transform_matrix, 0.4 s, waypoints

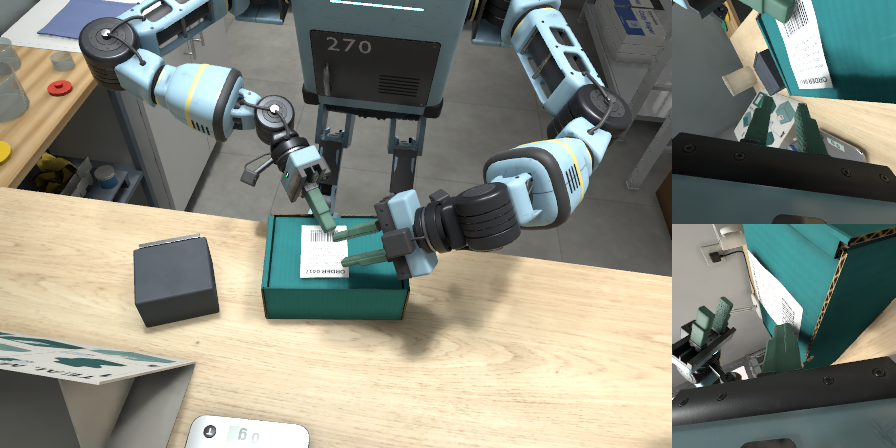R 515 -29 100, 71 57 -41, -31 -26 -91, 0. L 610 14 163, -2 -85 -53, 54 43 -72, 28. Base. Camera 1080 55 765, -65 -8 -76, -15 99 3
right matrix: 0.630 -0.312 0.711 0.515 -0.777 -0.260 0.574 -0.029 0.005 -0.914 -0.406 0.100; gripper: 0.000
left matrix: -0.839 0.544 -0.015 0.610 0.296 0.434 -0.851 0.014 -0.456 -0.719 -0.525 0.163; gripper: 0.028
base: 0.000 0.000 0.000

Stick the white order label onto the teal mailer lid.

right matrix: 0.630 -0.321 0.707 0.515 -0.777 -0.264 0.572 -0.029 0.003 -0.910 -0.416 0.096
left matrix: -0.853 0.518 0.058 0.605 0.359 0.664 -0.656 0.002 -0.378 -0.539 -0.753 0.159
